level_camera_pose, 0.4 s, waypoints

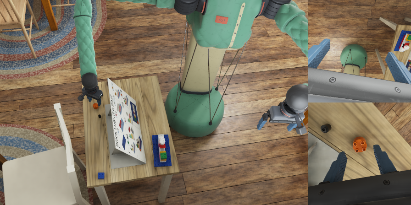R -292 1408 920, 0 100 0, -91 0 42, 53. L 518 943 518, 0 100 0, -100 0 3, 110. Base. Camera 1467, 4 84 55, 100 -5 0
R427852480500600500409500542053 L630736379500600500400500503110 B500500500

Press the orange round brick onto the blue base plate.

R427854480500600500410500544053
